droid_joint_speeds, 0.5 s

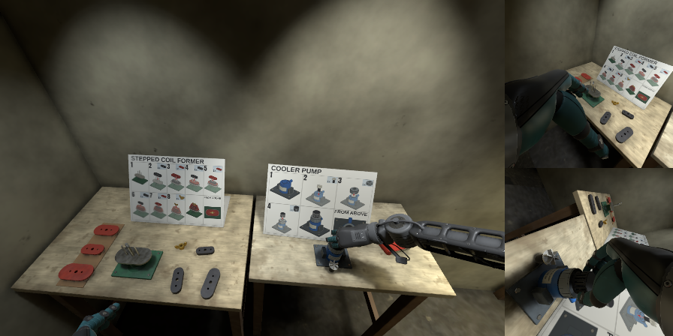R joints 84 104 -121 99 -28 23 48, 401 -576 107, 48 -27 -83, 50 87 1, 33, tips 15 20 124, 24 69 125, 6 68 125, -10 40 65. L joints 27 25 -38 139 12 -94 87, 460 39 330, 26 -57 -78, -93 -36 -4, 96, tips 15 12 123, 21 -106 124, 4 -106 125, -13 -107 122. Torso joints 422. Base. Camera 228 -53 799, 62 -48 -62, -61 -79 0

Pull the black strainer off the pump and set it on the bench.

[-0.05, 0.02, 0.07, 0.02, -0.05, 0.01, 0.06, 0.83, 0.003, 0.032, -0.014, -0.001, -0.019, -0.006, -0.002, -0.017, -0.007, 0.000, 0.000, -0.009, 0.00, 0.00, 0.00, 0.00, 0.00, 0.00, 0.00, 0.00, 0.000, 0.000, 0.000, 0.000, 0.000, 0.000, 0.000, 0.000, 0.000, 0.000, 0.000, 0.000, 0.000, 0.000, 0.000, 0.000]
